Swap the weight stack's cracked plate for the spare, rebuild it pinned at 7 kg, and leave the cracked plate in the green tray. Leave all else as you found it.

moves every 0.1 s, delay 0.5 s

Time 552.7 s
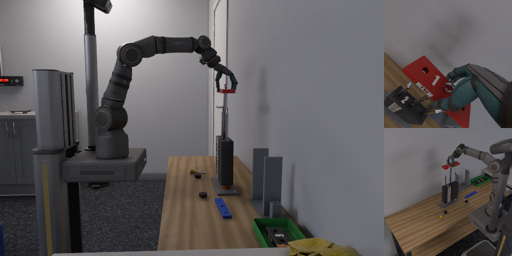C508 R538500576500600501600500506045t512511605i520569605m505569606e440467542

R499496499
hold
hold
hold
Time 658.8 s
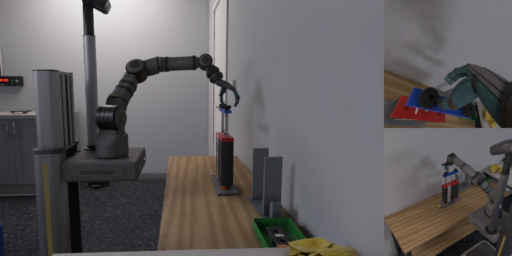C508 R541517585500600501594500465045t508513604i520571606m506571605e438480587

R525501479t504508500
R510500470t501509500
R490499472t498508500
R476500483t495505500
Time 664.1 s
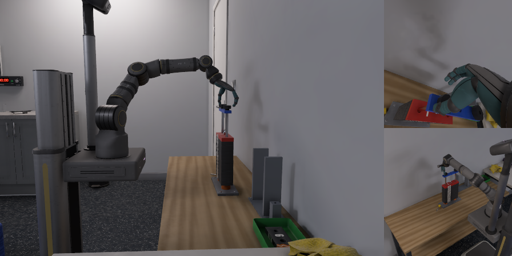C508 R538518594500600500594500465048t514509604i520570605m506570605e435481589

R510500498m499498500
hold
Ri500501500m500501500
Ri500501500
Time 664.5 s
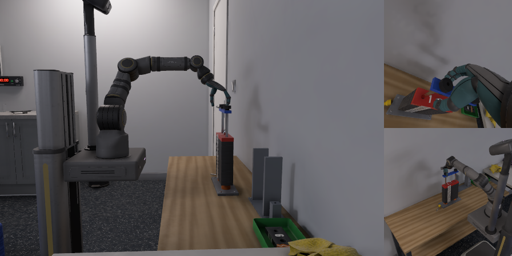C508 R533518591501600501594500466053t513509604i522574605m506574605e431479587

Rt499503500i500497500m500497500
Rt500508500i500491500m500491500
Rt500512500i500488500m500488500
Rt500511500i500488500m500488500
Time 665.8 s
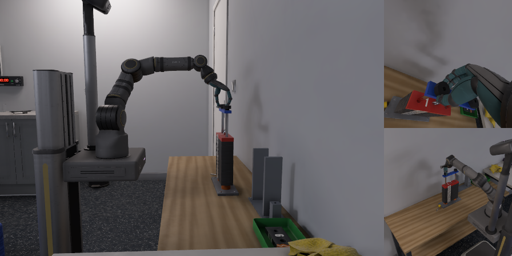C508 R536518590500600500594500465026t513521605i520561606m505559605e433480588

hold
R500500500500511500500
R500500500500522500500
R500500500500530500500
R499500499500532501500
R499500499500533501500
R499500499500532500500t509526490m499486494
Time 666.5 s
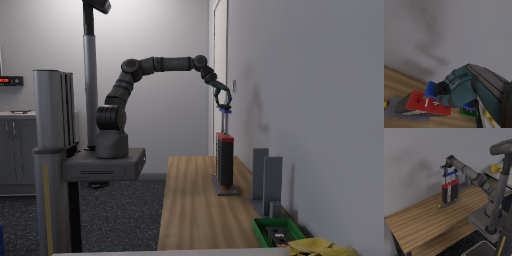C508 R536518590500600500593500462024t513521604i520559606m505557605e433480588

R499500498500526500500
R498500498500519500500
R500499499500499500500t513525491m498485494
hold
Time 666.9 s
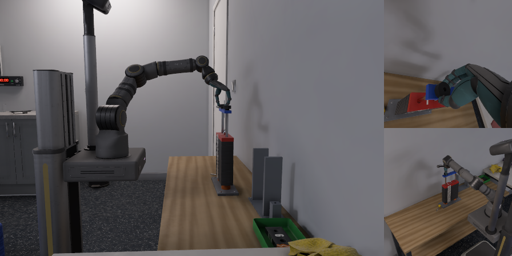C508 R537518590500600500576500435023t508522604i520558606m506557605e440488594

Rt515526490
hold
hold
Rt512523492i498488496m500489495
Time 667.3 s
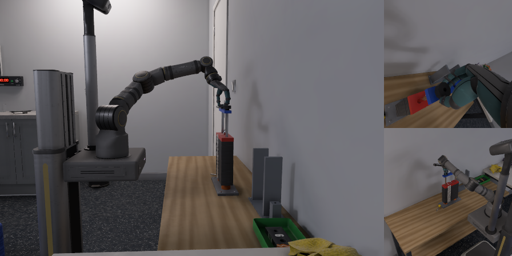C508 R537518591501600500555499417022t506522604i521557606m506557605e445493595

Rt505510498i499495499m500495498
Rt500499500i500501500m500501500
Rt500499500
Rt501498500i500501500m500501500
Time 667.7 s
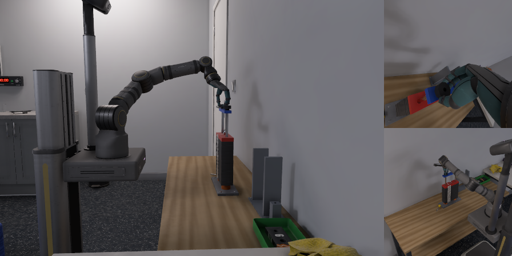C508 R537518591501600500561499421024t507521604i521558606m505557605e443492595

Rt501498500i500502500m500502500
Rt501495500i499504500m500504500
R500500498t503491500i499509499m500509499
Rt504492500
Rm500506500
Rt502498500
hold
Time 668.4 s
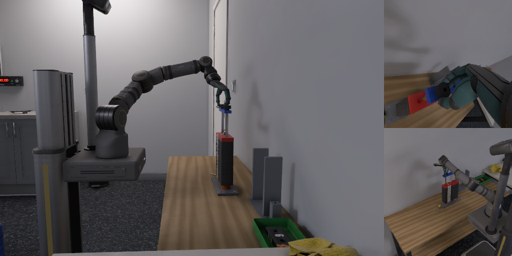C508 R537518591501600500561499421033t508517604i521562606m505562605e444492595

hold
Rt501500500
hold
hold
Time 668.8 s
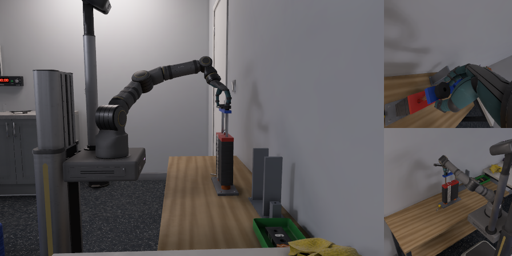C508 R537518590501600500561499421046t512510604i520569605m505569605e444492595

R499489499
R498479499500499500500i500499500m501499500
R494477499500495500500
R490482500500491500500t500502500i500498500m500498500
R484489502500485500500t500505500i500498500
R480495503500481500500t500502500i500498500m500498500
R478499503500478501500t500506500i500497500m500497499
R477501502500477501500t500501500i500498500m500498500
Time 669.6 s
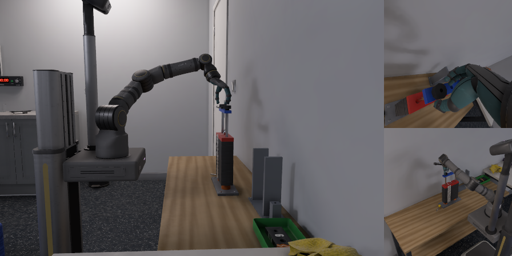C508 R535512591501600500563499423045t512510604i520568605m506568605e444490594

R477501503500477501500t500504500i500498500m500498500
R477503504500477500500t501510499i499495500m500495499
R479505506500477500500t500502500i500499500m500499500
R480508508500477501500t500497500
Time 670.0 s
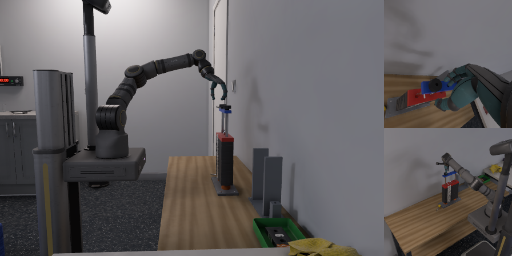C508 R529510592501600500577499436040t513514604i520566605m505566605e432484593

R482512511500477501500
R484516515500477501500
R487522520500477500500
R488526523500478500500
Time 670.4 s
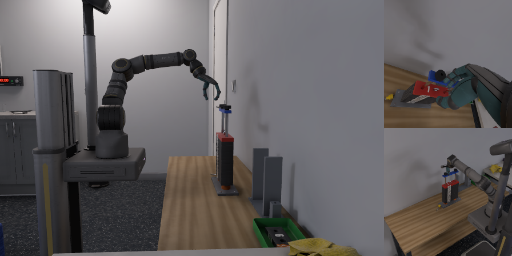C508 R521511594501600500592499461029t513521604i520562605m505562604e420477588

R490529525501478500500
R491528525501479500500
R493523520501483500500
R495517515500487500500
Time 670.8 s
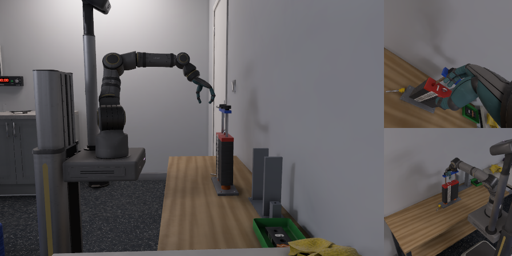C508 R515518600500600500600500491036t513515604i520564605m505564605e413473581

R497510508
hold
hold
hold
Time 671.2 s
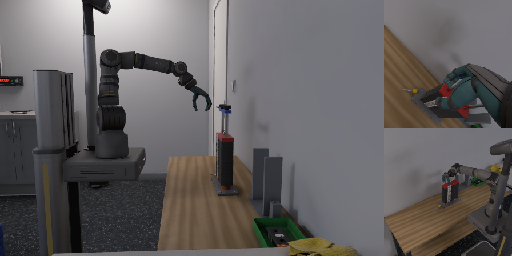C508 R512527608500600500599500515036t513515604i520564605m505564605e413470575

hold
R501497500501499500500
R501493503503498499500
R501486507506495498500
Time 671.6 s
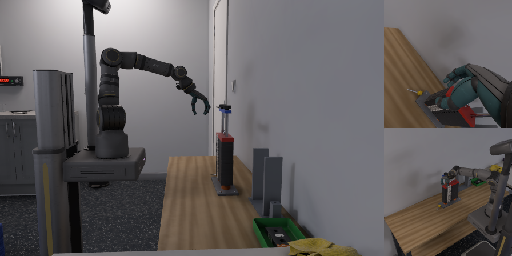C508 R511529610500600500598500519036t513515604i520564605m505564605e413470574

R502479510510493496500
R504472512513491495500e502491477
R506469514516490494500
R508469514518489494500
R512473513519489494500
R517481511520490495500e526494464
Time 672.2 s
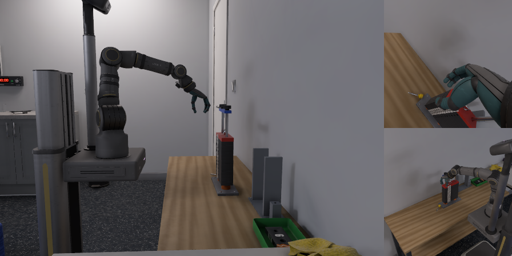C508 R511525612502600506597496524036t513515604i520564605m505564605e414468570

R522494510518492496500
R526512510515494498500e542502472
R528531510511497500500e548506482
R527552513506498502500e552511494
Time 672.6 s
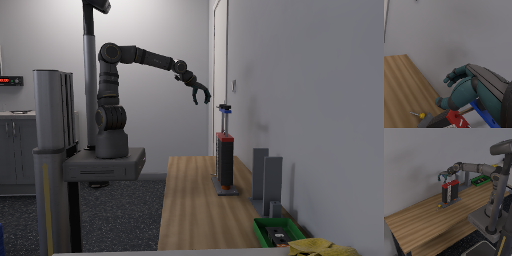C508 R514514618507596527593483534036t513515604i520564605m505564605e417465560

R524571514500499504500e553516505
R518587513493500504500e551521516
R510598510487500503500e546524526
R501602506482499502500
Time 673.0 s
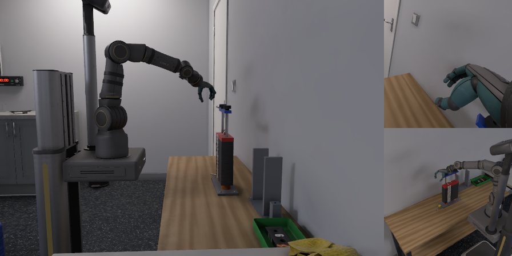C508 R522515622508589545589473537036t513515604i520564605m505564605e431465550

R494601500478498501500
R490595495476497499500
R488585489475496497500e515527542
R488571485476496496500e508525539
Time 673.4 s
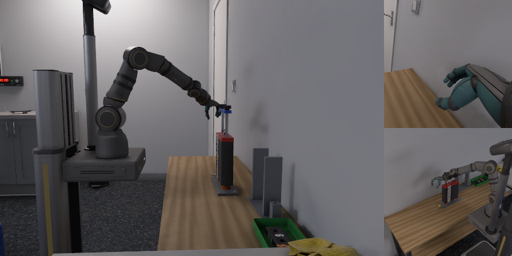C508 R529543627503591541590479539036t513515604i520564605m505564605e449472554

R489557483478496496500e503521534
R491543485482496496500
R494530488486497497500
R497518491491498498500
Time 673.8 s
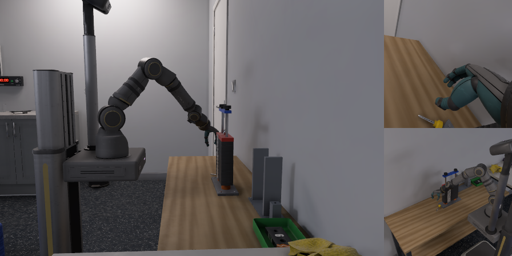C508 R526578626502599515588491546036t513515604i520564605m505564605e458481568

hold
hold
R500500499
hold
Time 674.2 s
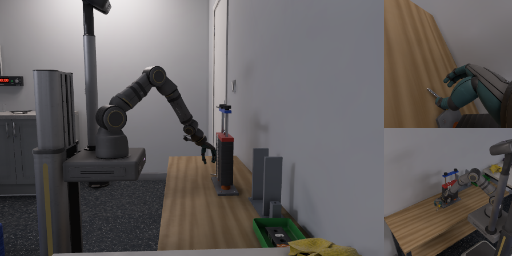C508 R523596619507599490586499552036t513515604i520564605m505564605e459488578

hold
R508503498t500503500i500496500m500497500
R517507497t500504500i500499500m500498500
R523513496500499500500t500501500i500499500
R523517496t500503500i500496500m500495500
R516519497
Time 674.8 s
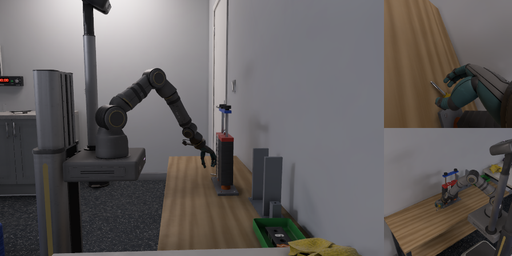C508 R523597618507599488585500552036t513515604i520564605m505564605e459489580

R508519498501500500500t500506500i500494500m500494500
R502516499t500509500i500493500m500495500
R501512499i500496500m500495500
R500507499t500503500i500496500m500495500
